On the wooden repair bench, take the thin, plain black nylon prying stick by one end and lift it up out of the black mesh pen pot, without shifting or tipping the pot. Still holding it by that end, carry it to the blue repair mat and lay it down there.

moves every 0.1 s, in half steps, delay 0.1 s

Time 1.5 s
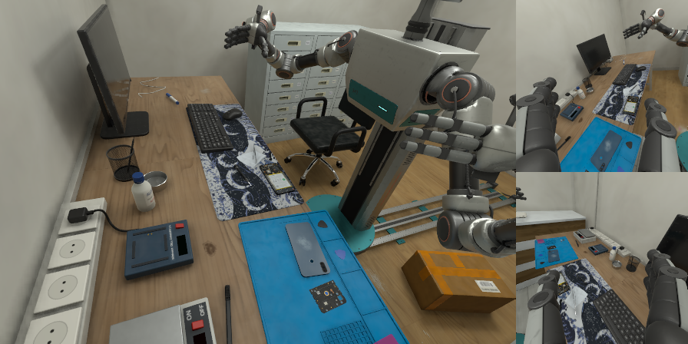C539 R497548493470524408405482526126t500425645i523574647m500574647r477574647e550590596 L583547350421515559560536571126t500576645i523426647m500426647r477426647e649612347

hold
Li500498499r500498499
Li500490495r500490495
Li500486493r500486493
Li500481489r500481489
Li500485491r500485491
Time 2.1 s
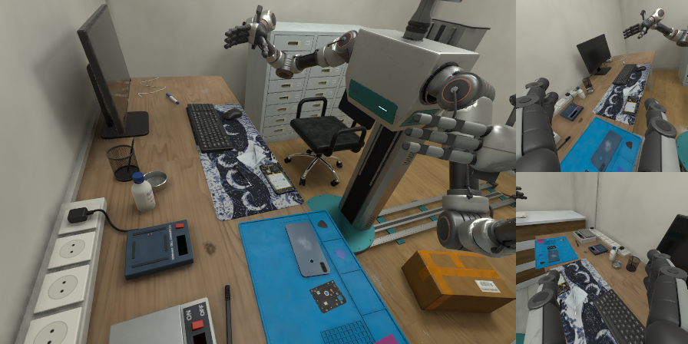C539 R497548493470524408405482526126t500425645i523574647m500574647r477574647e550590596 L583547350421515559560536571126t500576645i523415641m500426647r477415641e649612347

Li500488492r500488492
Li500491493r500491493
hold
hold
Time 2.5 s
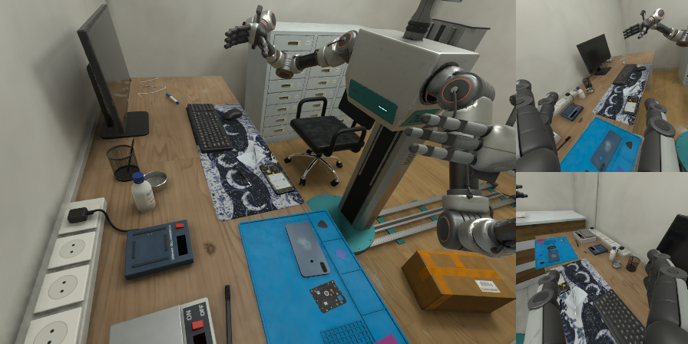C539 R497548493470524408405482526126t500425645i523574647m500574647r477574647e550590596 L583547350421515559560536571126t500576645i523400631m500426647r477400631e649612347

R500494500 L500494500
R500480500e500482500 L500480500e500480498
R500464500e500464500 L500464500e500464500
R500456500e500456500 L500456500e500456500
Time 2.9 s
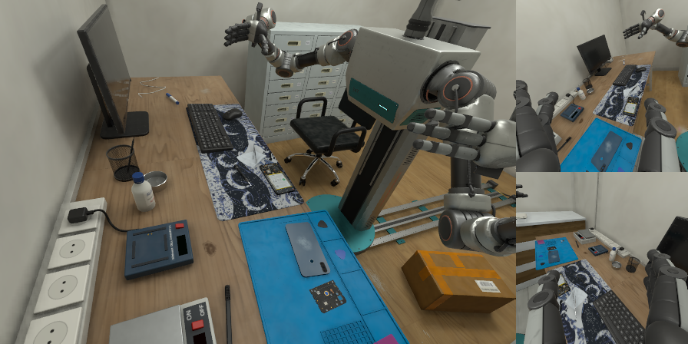C539 R497545493470524408405482526126t500425645i523574647m500574647r477574647e550588596 L583543350421515559560536571126t500576645i523398629m500426647r477398629e649610346

R500456500e500456500 L500456500e500458500
R500462500e502460502 L500462500e501462504
R500476500e504474501 L500478500e501474506
hold
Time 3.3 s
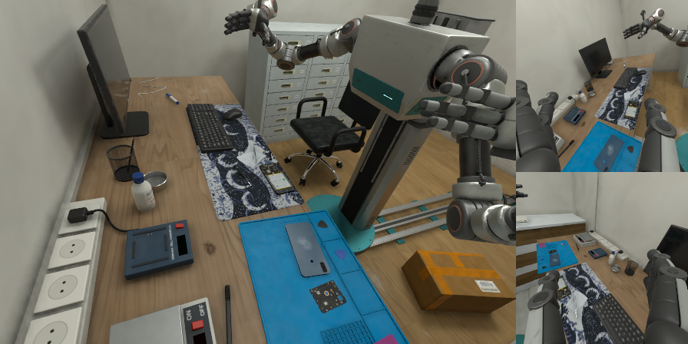C539 R497536493470524408405482526126t500425645i523574647m500574647r477574647e550579596 L583534350421515559560536571126t500576645i523398629m500426647r477398629e649601346

R500500500
hold
L500498500
hold
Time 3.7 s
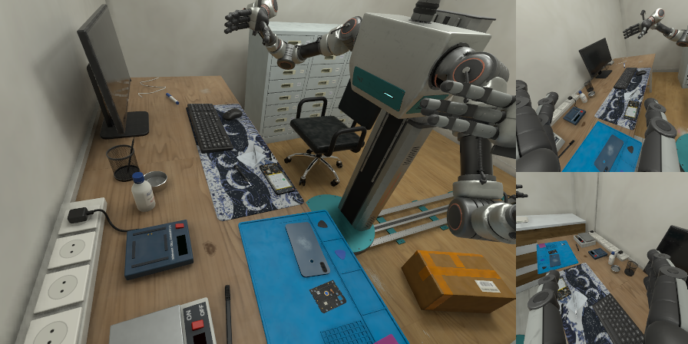C539 R497536493470524408405482526126t500425645i523574647m500574647r477574647e550578596 L583534350421515559560536571126t500576645i523398629m500426647r477398629e649600347

B502500496
B511500484
B523500467
B534501452
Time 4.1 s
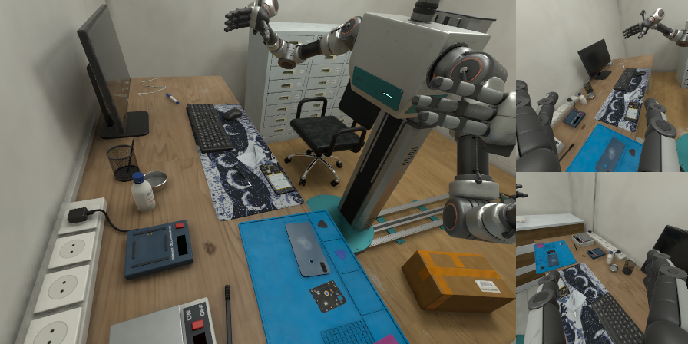C539 R496535497467524409406481529126t500425645i523574647m500574647r477574647e551578597 L577534351423514562562537569126t500576645i523398629m500426647r477398629e645600346

B541502442
B543504438
B540506441
B533506450
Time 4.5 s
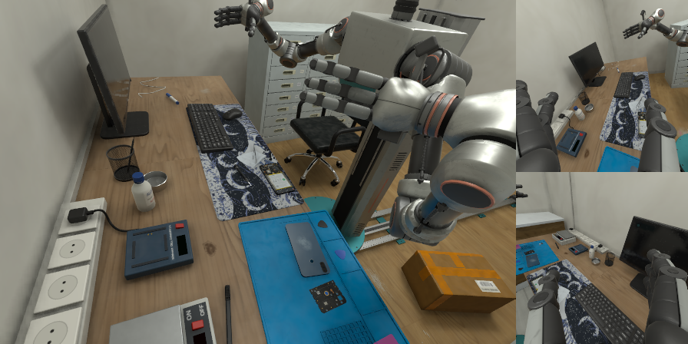C539 R483536517452524416412482545126t500425645i523574647m500574647r477574647e556578606 L537534359435515574574536557126t500576645i523398629m500426647r477398629e607600342

B523505464
B511503482
hold
hold
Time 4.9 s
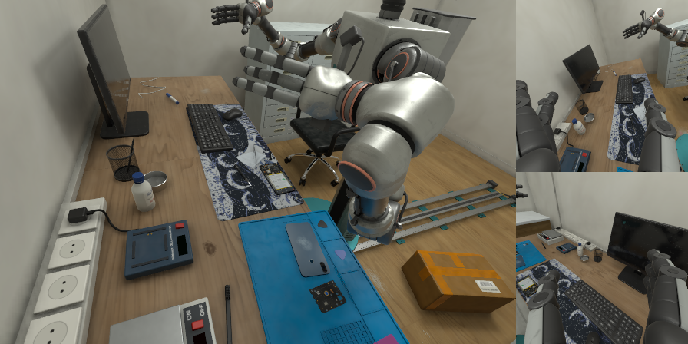C539 R478536527444525421417482553126t500425645i523574647m500574647r477574647e561578610 L518534365442515580579536550126t500576645i523398629m500426647r477398629e581600342

hold
hold
hold
hold
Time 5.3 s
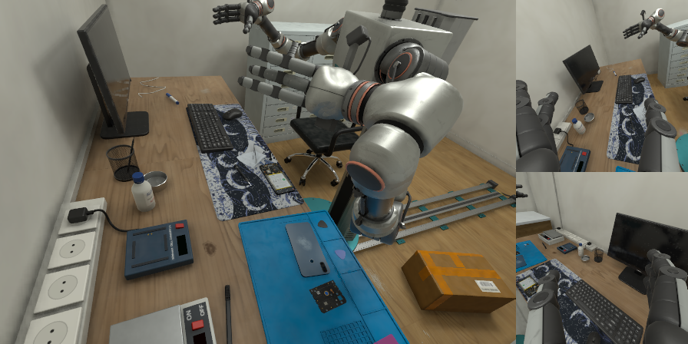C539 R480536527445524420417482552126t500425645i523574647m500574647r477574647e561578610 L519534365442515580578536551126t500576645i523398629m500426647r477398629e582600342

hold
hold
hold
L473516510500498498500t500499500m500501500
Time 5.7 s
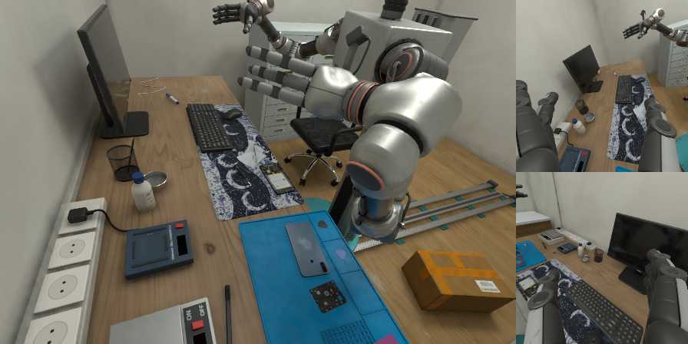C539 R480536527445524420417482552126t500425645i523574647m500574647r477574647e561578610 L519534365442515580578536550126t500576645i523398629m500426647r477398629e582600342

L449532522499494496500t500493500m500507500
L429544529499488492500t500488500m500512500
L420550532498480488500t500489500m500511500
L420548532498474484500t500491499m500511499
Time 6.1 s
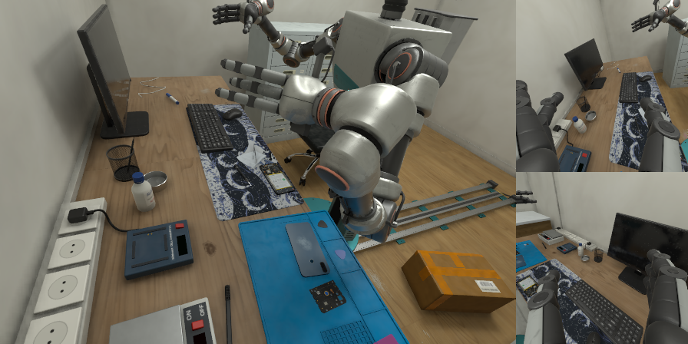C539 R480536527444524420417482552126t500425645i523574647m500574647r477574647e561578610 L507541369438518576577533555113t500567646i523398629m500436647r477398629e580602345

L425544529497470482500t500493500m500511500
L433540526497468482500t500494500m500511500e492508511
L439536523499468482500t500494500m500512500e487504510
L443532523499468480500t500493499m500512500e486496504
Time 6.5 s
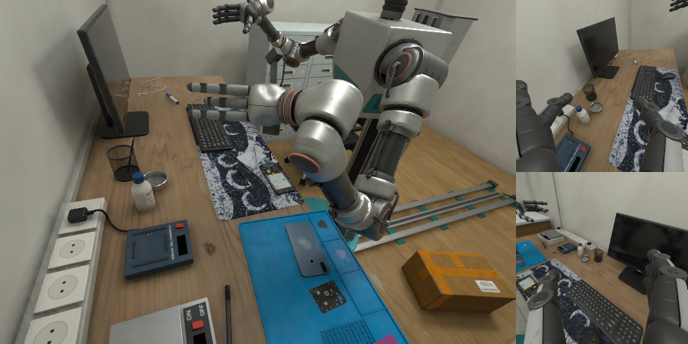C539 R480536527444524421417482552126t500425645i523574647m500574647r477574647e561578610 L491551375426528561567524570091t500559646i523398629m500449647r477398629e579604348

L444532520497466480500t500492499m500512500e482492501
L446530520497466480500t500492499m500512500e476490502
L449528522497468480500t500491500m500512500e468488503
L451528521497468482500t500491500m500510500e460486506
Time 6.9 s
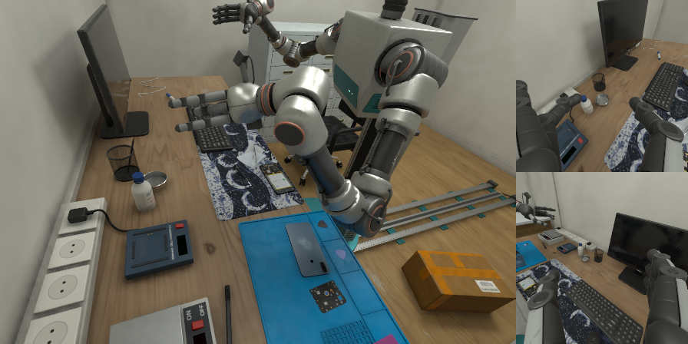C539 R480536527444524420417482552126t500425645i523574647m500574647r477574647e561578610 L479558380419541541551516585069t500550645i523398629m500464647r477398629e575603349

L450528519497468482500t500490500m500505500e455486511
L448528520499468480500t500491500m500504500e448484518
L449528522499468480500t500489500m500502500e443482525
L449528522497470480500t500489500e442484529
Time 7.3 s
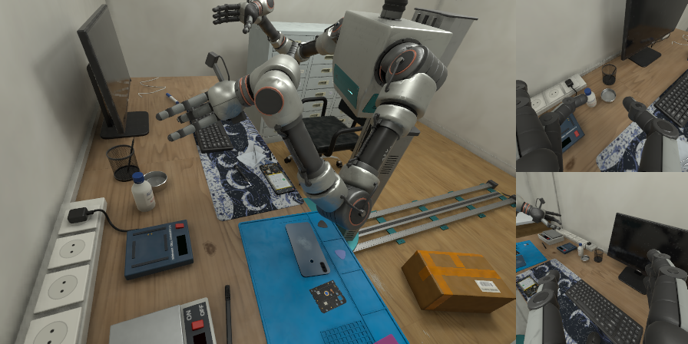C539 R480536527444524421417482552126t500425645i523574647m500574647r477574647e561578610 L467565384418553521532511594051t500540645i523398629m500471647r477398629e565600352

L449530522497470480500t500494499i500501501m500510497r500501501e440480531
L447530524497468480500t500499500i500499500m500501500r500499500e442468519
L443532527497468480500t500499500e443454508
L441536525497470480500t500497500m500496501e443448508
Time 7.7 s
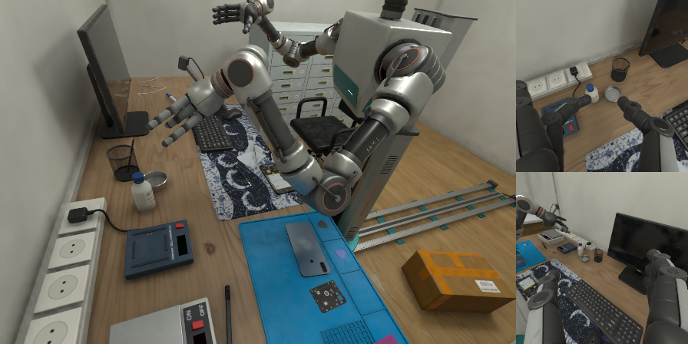C539 R480536527444524421417482552126t500425645i523574647m500574647r477574647e561578610 L455572388424565501510510599039t500533645i523397629m500476646r477397629e552595357

L437538527499470482500e440446517
L430544535499470482500e435442526
L425550541497472482500m500499500e433436536
L426552545498478486500e437438542
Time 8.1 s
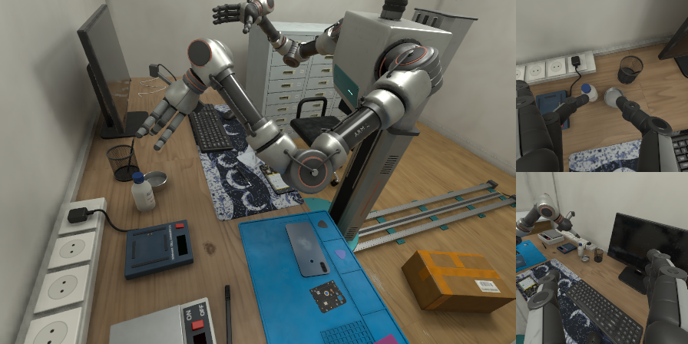C539 R480536527444524421417482552126t500425645i523574647m500574647r477574647e561578610 L441582395436575484488511599040t500531645i523398630m500473646r477398630e538583361

L430552545499484490500e446442542
L443548539501490494500e459452536
L458538532e473464524
L479520521e488482512
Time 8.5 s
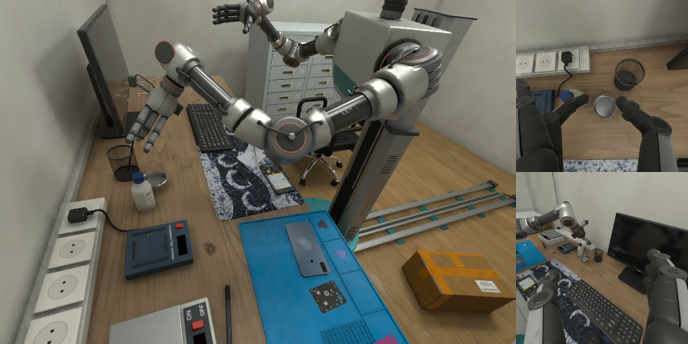C539 R479536527444524421417482552126t500425645i523574647m500574647r477574647e561578610 L427592403444579476478514596040t500530645i523398630m500472646r477398630e526570370

hold
hold
L502502500
hold
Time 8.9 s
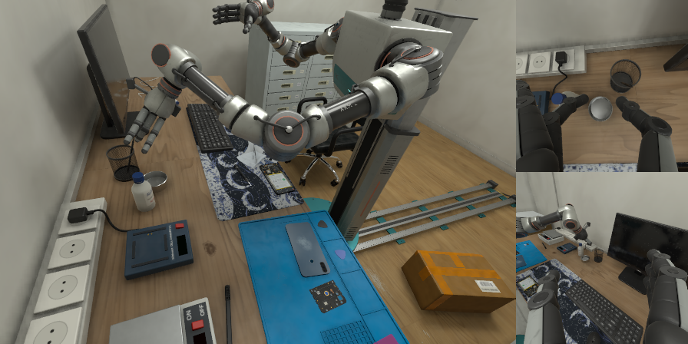C539 R480536527444524420417482552126t500425645i523574647m500574647r477574647e561578610 L426594405444579477478513597040t500530645i523398630m500472646r477398630e525568372

hold
L494504527t500495500m500505500e488482512
L487510550t500490500e476466526
L478518560498498498500t500496500m500505500e474464540
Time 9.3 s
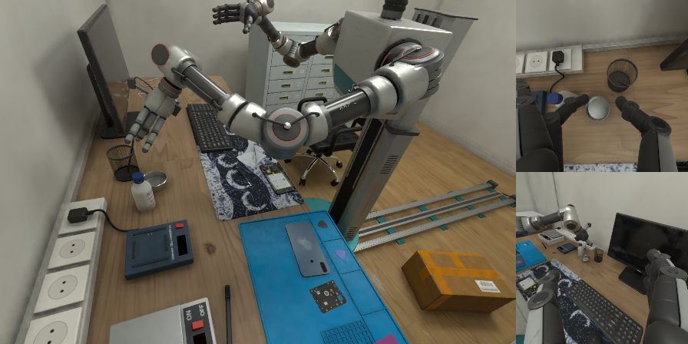C539 R480535526444524420417482552126t500425645i523574647m500574647r477574647e561578610 L425595408444579477478513597036t500528645i523398630m500474647r477398630e524567372

L474528554t500496500m500505500e473468548
L468536533500498500500t500499500i500499499m500501500r500499499e480470539
L467542511t500496499i500501501m500505498r500501501e484476531
L471540496t500498500i500499499m500502500r500499499e489482522
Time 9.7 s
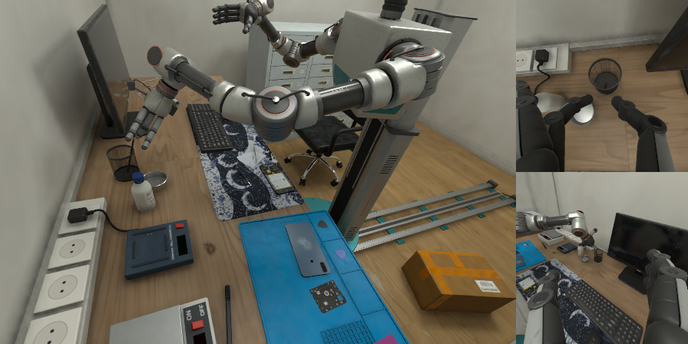C539 R480536527444524420417482552126t500425645i523574647m500574647r477574647e561578610 L418601418445579475477514596026t500523645i523399630m500479646r477399630e518559381

L477534493t500499500m500502500
L480528491t500498499i500501501m500504499r500501501
L485524494t500500501i500499498m500500501r500499498
L492514497t500497499i500500499m500504499r500500499
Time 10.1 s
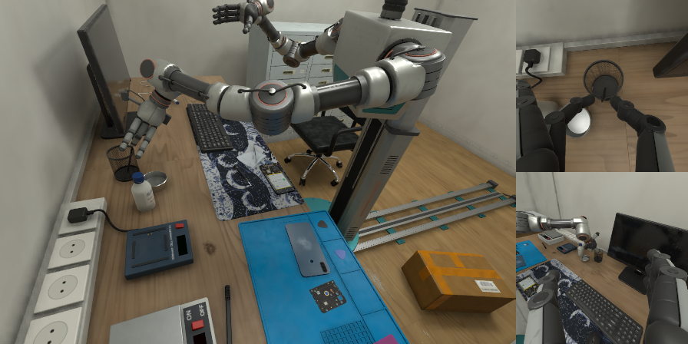C539 R480536527444524420417482552126t500425645i523574647m500574647r477574647e561578610 L413609416445580475477514596021t500521644i523400631m500483645r477400631e517557386

L498504498t500500501i500498498m500498501r500498498
Li500498498r500498498
Lt500500501m500498501
Lt500498500i500496496m500502500r500496496
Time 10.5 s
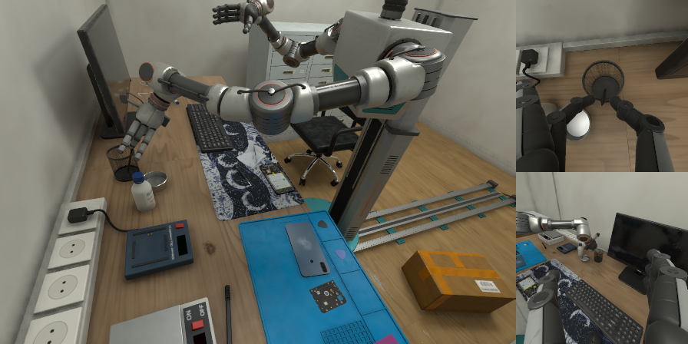C539 R480536527444524420417482552126t500425645i523574647m500574647r477574647e561578610 L413610416444579476477513596022t500521645i523402633m500481646r477402633e517558387

Lt500495500m500505500
Lt500495500
Lt500495500m500505500
Lt500495500m500505500
Lt500498499m500502499
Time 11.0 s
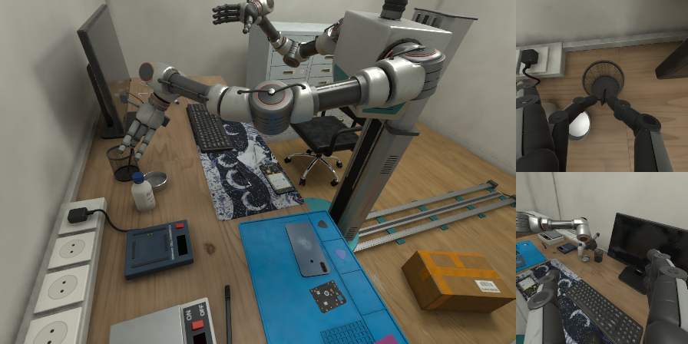C539 R480536527445524420417482552126t500425645i523574647m500574647r477574647e561578610 L413610416444579476477513596012t500516645i523402633m500486646r477402633e517558387

Lt500496499i500498498m500506498r500498498
Lt500499500i500495496m500501500r500495496
Lt500497499i500497497m500504499r500497497
Li500499499r500499499
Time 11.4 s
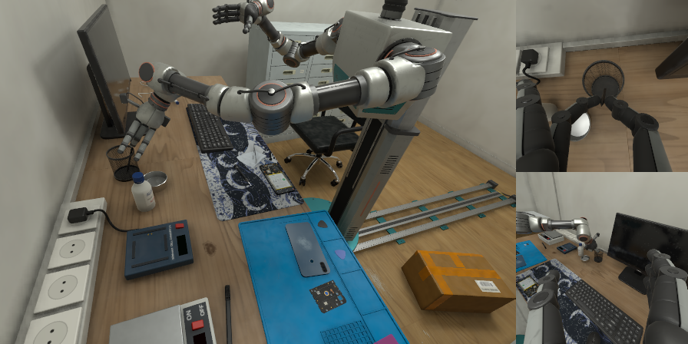C539 R480536527445524420417482552126t500425645i523574647m500574647r477574647e561578610 L413610416444579476477513596004t500513644i523403634m500491646r477403634e517558387

L500496500t500497499i500502501m500504499r500502501
L500480500i500501501r500501501
L500460500
L500438500i500499499r500499499
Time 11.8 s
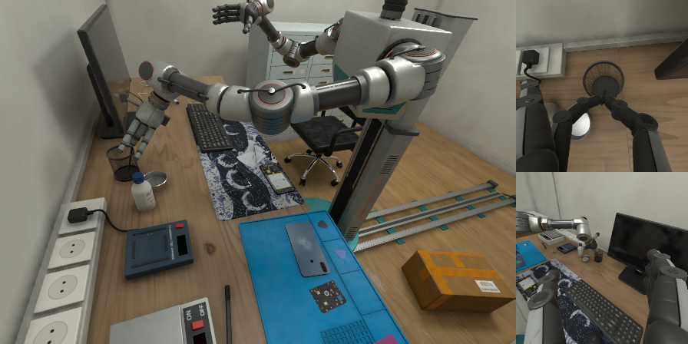C539 R479536527445524420417482552126t500425645i523574647m500574647r477574647e561578610 L413608416444579476477514596003t500512644i523406636m500491646r477406636e516557387

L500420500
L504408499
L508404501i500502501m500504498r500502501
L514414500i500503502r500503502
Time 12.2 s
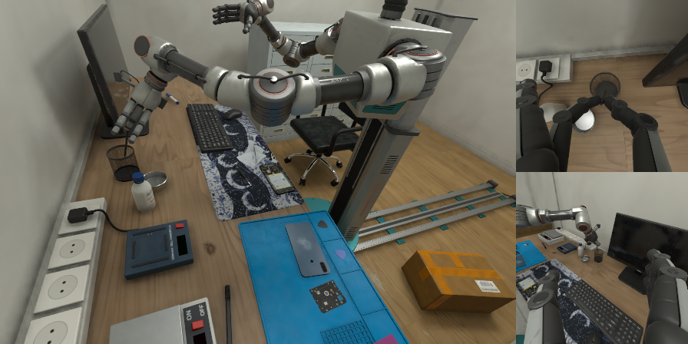C539 R480536527445524420417482552126t500425645i523574647m500574647r477574647e561578610 L413592416444579476477513596003t500512644i523405636m500491646r477405636e515549384

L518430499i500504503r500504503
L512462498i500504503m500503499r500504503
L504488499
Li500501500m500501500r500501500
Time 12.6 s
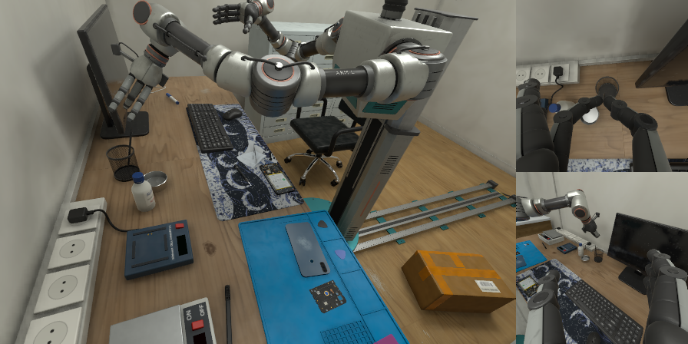C539 R480536527445524420417482552126t500425645i523574647m500574647r477574647e561578610 L416577416444579476477513596000t500511644i523409638m500494644r477409638e515543381

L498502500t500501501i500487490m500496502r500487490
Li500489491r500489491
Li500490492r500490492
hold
